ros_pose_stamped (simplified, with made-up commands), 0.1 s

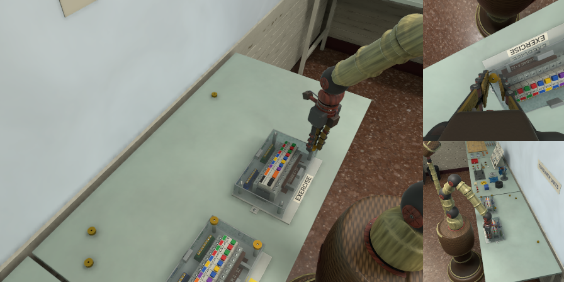R 307 -292 86, 0 0 -100, 56 83 0, 23. Base. Camera 371 571 975, 23 -63 -74, -94 -34 0
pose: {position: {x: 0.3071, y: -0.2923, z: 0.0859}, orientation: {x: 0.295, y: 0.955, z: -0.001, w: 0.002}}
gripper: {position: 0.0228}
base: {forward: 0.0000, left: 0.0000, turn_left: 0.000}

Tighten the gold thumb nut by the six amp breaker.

pose: {position: {x: 0.3067, y: -0.2920, z: 0.0863}, orientation: {x: 0.294, y: 0.956, z: 0.000, w: 0.001}}
gripper: {position: 0.0139}
